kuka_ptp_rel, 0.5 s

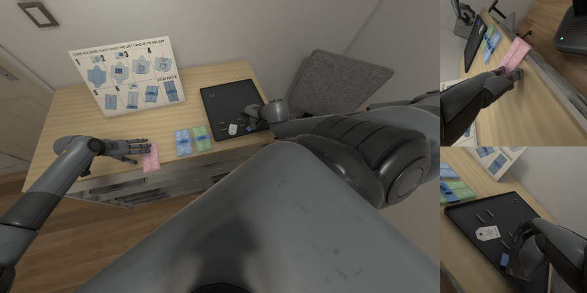R joints -39 79 -15 121 2 -31 79, 369 -415 904, 0 0 -100, 99 -17 0, 9, tips 17 29 108, 25 64 109, 6 44 75, -13 40 67. L joints 41 41 -58 83 74 -53 -77, 600 130 874, 40 12 -91, 27 93 24, 50, tips 71 -87 87, 34 -149 88, 6 -158 95, -22 -148 92. Torso joints 794. Base. Camera 100 -39 1529, 36 -27 -89, -61 -79 0

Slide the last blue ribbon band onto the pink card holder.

R: PTP_REL {A1 -1.90, A2 -1.33, A3 1.05, A4 -4.42, A5 -1.97, A6 5.24, A7 -0.68}
R: GRIP(8.7)
L: PTP_REL {A1 -0.02, A2 -0.03, A3 -0.01, A4 -0.05, A5 -0.01, A6 0.03, A7 -0.03}
L: GRIP(47.8)
L: SET_middle({middle_x 0.0, middle_y 2.5, middle_z 2.0})
